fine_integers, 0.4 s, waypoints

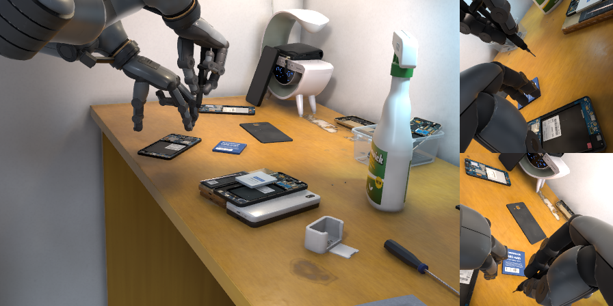R 512 -242 142, 1 1 -100, 100 8 1, 1, tips 17 37 123, 24 54 124, 6 55 125, -14 43 56. L 497 -155 54, 15 -4 -99, -63 77 -12, 87, tips 17 5 124, 28 -98 125, 6 -99 125, -13 -40 66. Base. Camera -174 -1048 377, 65 68 -32, 73 -68 4
51196,-24179,14240,-21252,-23130,-165,99,1655,3682,12295,2409,5364,12405,560,5498,12467,-1358,4307,5626,49706,-15532,5358,-10261,28338,-1300,8715,1707,496,12397,2828,-9826,12498,560,-9913,12499,-1312,-4032,6634,0,0,0

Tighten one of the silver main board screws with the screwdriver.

54779,-17191,13709,-19926,-24271,-119,0,1784,5297,11704,2411,4604,12047,560,4498,11970,-1350,4316,5628,47756,-15266,6882,-14764,24435,-3844,8744,1717,509,12395,2774,-9754,12500,560,-9888,12500,-1318,-4031,6646,-2,0,0
